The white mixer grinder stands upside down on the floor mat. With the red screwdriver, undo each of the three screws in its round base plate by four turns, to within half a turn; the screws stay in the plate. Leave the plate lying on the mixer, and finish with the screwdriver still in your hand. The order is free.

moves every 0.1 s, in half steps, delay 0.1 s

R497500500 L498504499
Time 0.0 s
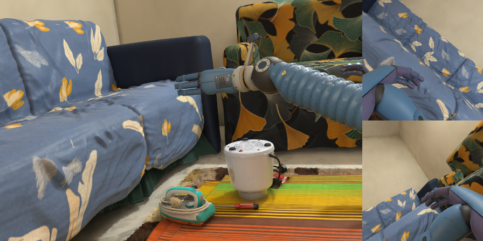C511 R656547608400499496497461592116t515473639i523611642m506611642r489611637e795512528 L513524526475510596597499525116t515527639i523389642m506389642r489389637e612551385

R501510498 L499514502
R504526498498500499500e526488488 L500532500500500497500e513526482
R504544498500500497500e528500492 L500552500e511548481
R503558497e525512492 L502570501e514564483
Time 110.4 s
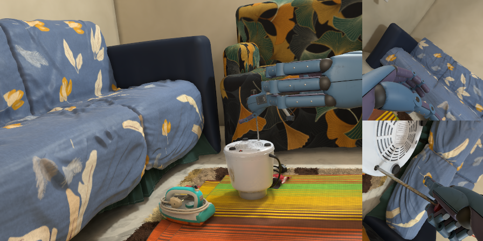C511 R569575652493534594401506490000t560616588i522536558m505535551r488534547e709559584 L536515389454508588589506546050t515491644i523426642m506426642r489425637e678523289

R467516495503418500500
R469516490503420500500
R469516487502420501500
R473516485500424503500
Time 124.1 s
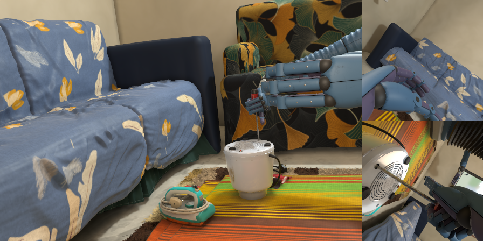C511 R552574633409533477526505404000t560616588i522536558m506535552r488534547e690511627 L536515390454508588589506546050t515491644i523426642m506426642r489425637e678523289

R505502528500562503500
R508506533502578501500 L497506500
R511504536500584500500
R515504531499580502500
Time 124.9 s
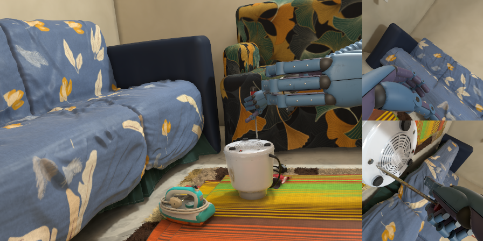C511 R556571647428532562437506423000t560616588i522536558m506535552r488534547e716512623 L536515389454508588589506546050t515491644i523426642m506426642r489425637e677523289

R539508515500594500500e533642391
R541504511500596500500e497638387
R540504503500596500500e463630384
R541508495501598498500e431618383
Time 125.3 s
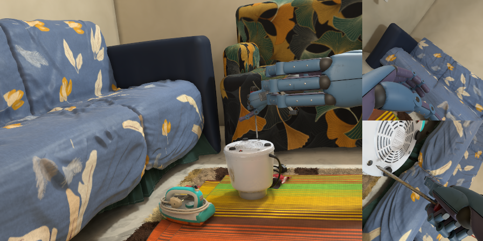C511 R566571652478533592403505475000t560616588i522536558m506535552r488534547e716542602 L536515389454508588589506546050t515491644i523426642m506426642r489425637e677523289

R539504488501600498500e403600388
R537504479501604498500e377580395
R532506472501610498500e357556409 L499506502
R526506464501612498500e344530424
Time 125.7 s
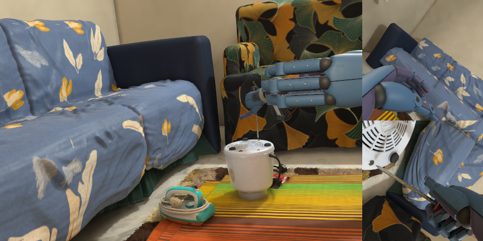C511 R578572650542534584410506543000t560616588i522536558m506535552r488534547e693565578 L536515389454508588589506546050t515491644i523426642m506426642r489425637e677523289

R517504459501610498500e346508437
R506502463501594498500e361502428
R499504470501570498500e388502422
R499508483500540497500e442504448 L499504502
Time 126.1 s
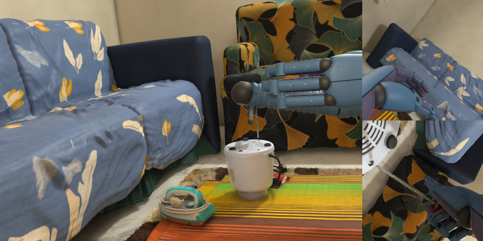C511 R585571640588534533463506593000t560616588i522536558m506535552r488534547e658568562 L536515389454508588589506546050t515491644i523426642m506426642r489425637e678523289

hold
R496506502
R496504502
hold
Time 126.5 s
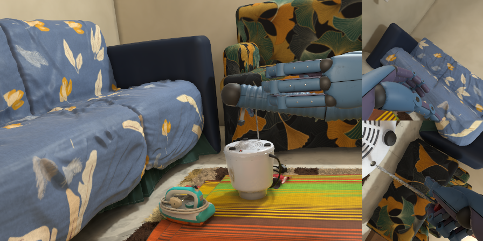C511 R585572636593533517480506598000t560616588i522536558m506535552r488534547e648568555 L536515389454508588589506546050t515491644i523426642m506426642r489425637e678523289

hold
L499504502
hold
hold
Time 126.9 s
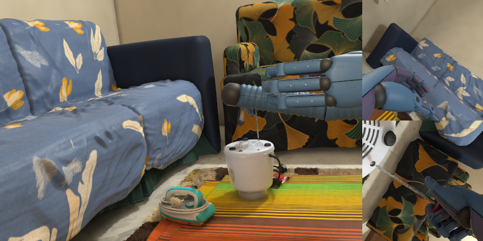C511 R585572636593533517480506598000t560616588i522536558m506535552r488534547e648568555 L536515389454508588589506546050t515491644i523426642m506426642r489425637e678523289

hold
R497514503
R497522503
R497522503
R497516503
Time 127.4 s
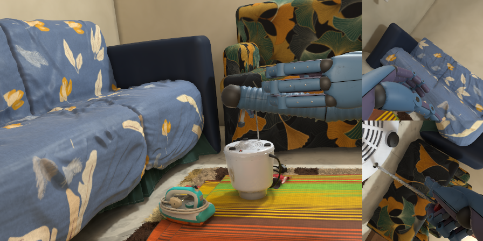C511 R586574636593532517480506598000t560616588i522536558m506535552r488534547e648568555 L536515389454508588589506546050t515491644i523426642m506426642r489425637e678523289

R497516503
R496518505499498502500
R497516510499482502500 L497504503
R497516516500464500500
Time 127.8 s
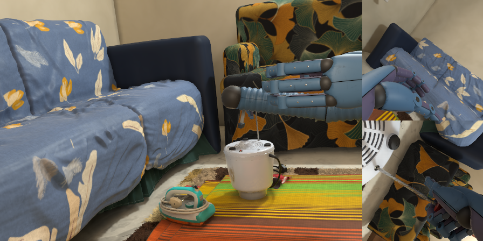C511 R585575637592534519478506597000t560616588i522536558m505535552r488534547e648568554 L536515389454508588589506546050t515491644i523426642m506426642r489425637e678523289

R495514525501444496500
R491514529501430496500
R487514531501422496500
R481514528503420497500e658502556
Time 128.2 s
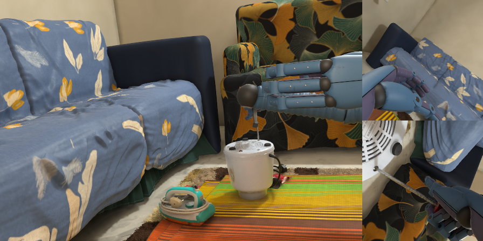C511 R583575644576535555440505580000t560616588i522536558m505535552r488534546e664573556 L536515389454508588589506546050t515491644i523426642m506426642r489425637e678523289

R478514526504420495500
R475514520504418495500
R473514516504418498500
R470514514504420498500e647428605
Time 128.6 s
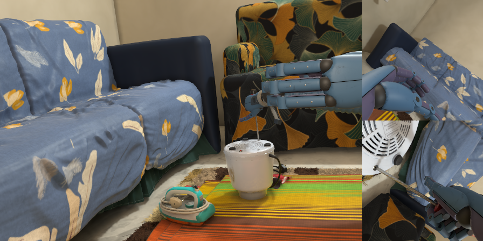C511 R576575651534534588406505534000t560616588i522536558m505535551r488534547e691571568 L536515389454508588589506546050t515491644i523426642m506426642r489425637e678523289

R468514510504420498500e637404620
R466514505503418500500e625382628
R466516500503418500500e607364631
R467516495503418500500e583346631
